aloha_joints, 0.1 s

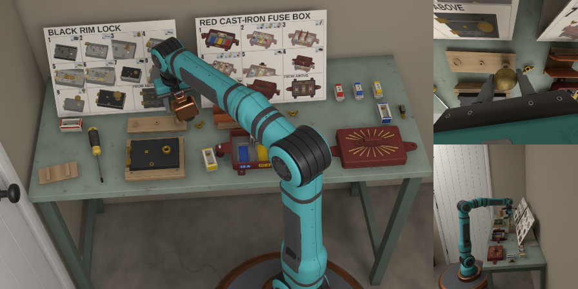R joints -56 1 100 0 78 -159, 400 507 92, 0 0 -100, 58 -82 0, 44. Camera -770 -70 1521, 58 22 -78, 31 -95 -4
[-0.984, 0.026, 1.746, -0.005, 1.367, -2.774, 0.40]

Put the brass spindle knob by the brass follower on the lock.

[-0.983, 0.022, 1.701, -0.004, 1.414, -2.775, 0.31]
